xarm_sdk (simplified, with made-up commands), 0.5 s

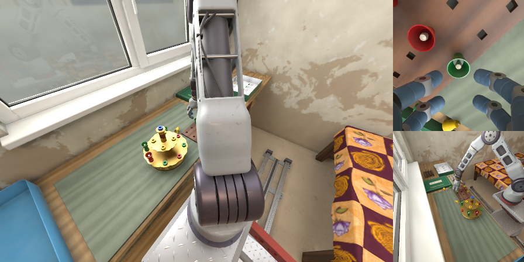R 666 -420 88, 15 -14 -98, 71 71 0, 37, tips 18 -26 146, 18 27 147, -18 26 147, -18 -26 146. Base. Head -53 45. Camera 252 125 623, 43 -56 -71, -80 -60 0
arm.set_servo_cartesian([666.2, -420.2, 87.9, 179.9, 11.9, 134.8])
arm.set_gripper_position(250)
arm.move_thumb(18.1, -26.5, 146.3)
arm.move_index(18.4, 26.7, 146.7)
arm.move_middle(-18.4, 25.9, 146.8)
arm.move_ring(-18.4, -25.9, 146.3)
base.move(0.0, 0.0, 0.0)
head.move(-52.9, 45.1)

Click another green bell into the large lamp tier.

arm.set_servo_cartesian([665.2, -418.2, 60.4, 179.9, 11.8, 134.9])
arm.set_gripper_position(101)
arm.move_thumb(18.1, -16.7, 146.3)
arm.move_index(18.4, 15.8, 146.7)
arm.move_middle(-18.4, 17.4, 146.8)
arm.move_ring(-18.4, -16.4, 146.3)
base.move(0.0, 0.2, 0.0)
